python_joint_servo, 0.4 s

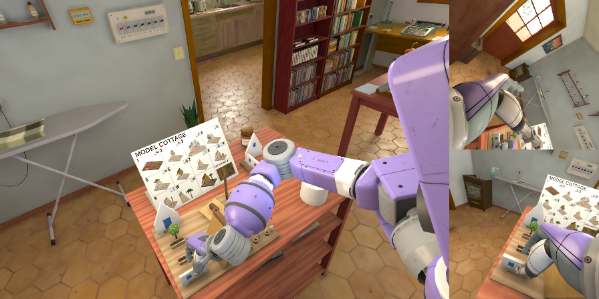R joints 98 48 -91 113 32 -89 130, 547 -199 891, 26 17 -95, 59 -81 2, 15, tips 15 26 125, 15 68 126, 7 43 74, -10 41 66. L joints 75 45 -11 135 63 -74 126, 481 96 1269, 29 -95 -5, -90 -29 31, 96, tips 15 12 123, 21 -106 124, 4 -106 125, -13 -107 122. Torso joints 428. Base. Camera 379 162 1597, 10 -79 -61, -100 -7 -7
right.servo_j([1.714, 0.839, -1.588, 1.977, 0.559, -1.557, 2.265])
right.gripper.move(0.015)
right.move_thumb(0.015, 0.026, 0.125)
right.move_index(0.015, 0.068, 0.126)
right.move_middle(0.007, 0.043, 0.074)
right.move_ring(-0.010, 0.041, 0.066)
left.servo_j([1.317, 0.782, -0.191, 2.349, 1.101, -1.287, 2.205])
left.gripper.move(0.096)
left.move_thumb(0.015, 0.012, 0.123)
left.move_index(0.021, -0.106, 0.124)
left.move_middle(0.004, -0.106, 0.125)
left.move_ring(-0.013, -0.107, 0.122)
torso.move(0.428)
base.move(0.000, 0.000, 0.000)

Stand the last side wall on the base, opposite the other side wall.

right.servo_j([1.663, 0.829, -1.603, 1.948, 0.496, -1.521, 2.293])
right.gripper.move(0.001)
right.move_thumb(0.015, 0.036, 0.125)
right.move_index(0.016, 0.058, 0.126)
right.move_middle(0.007, 0.044, 0.073)
right.move_ring(-0.010, 0.040, 0.065)
